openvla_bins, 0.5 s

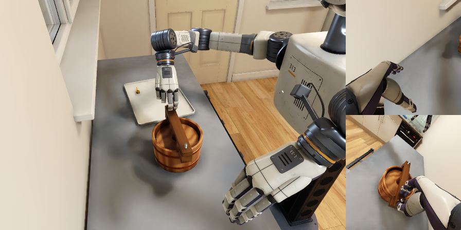R -4 -41 895, 1 78 63, 10 63 -77, 21, tips 16 29 124, 24 65 125, 6 65 125, -10 40 66, -21 38 60. L 159 154 463, 1 78 63, 98 -14 16, 96, tips 15 12 123, 21 -106 124, 4 -106 125, -13 -107 122, -28 -104 102. Camera 694, 0 -78 -63

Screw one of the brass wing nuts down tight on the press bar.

127 130 127 129 220 202 60 127 122 131 128 131 129 128 131 130 128 128 128 128 128 128 128 128 128 128 128 128 255 128 128 128 128 128 128 128 128 128 128 128 128 128 128 128
